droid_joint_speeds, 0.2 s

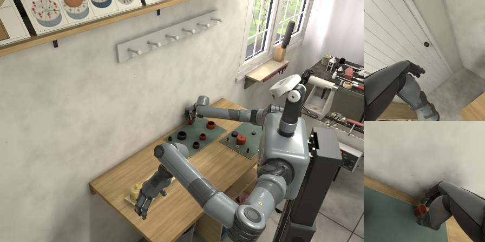R joints 8 51 -6 78 24 -58 50, 558 -601 927, 0 0 -100, 72 -69 0, 32, tips 17 23 123, 26 71 125, 6 71 125, -13 41 66. L joints 76 96 -59 113 -108 97 -92, 508 339 1230, 0 -1 -100, -56 -83 0, 96, tips 17 13 122, 29 -106 123, 6 -107 125, -18 -107 121. Torso joints 774. Camera 237 1042 2169, 18 -78 -60, -97 -24 2

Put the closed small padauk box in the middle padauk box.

[0.03, -0.02, -0.03, -0.07, -0.01, 0.04, -0.01, 0.66, 0.000, 0.000, 0.000, 0.000, 0.000, 0.000, 0.000, 0.000, 0.000, 0.000, 0.000, 0.000, 0.00, -0.01, 0.00, -0.01, -0.01, 0.01, 0.00, 0.00, 0.000, 0.000, 0.000, 0.000, 0.000, 0.000, 0.000, 0.000, 0.000, 0.000, 0.000, 0.000, 0.000]
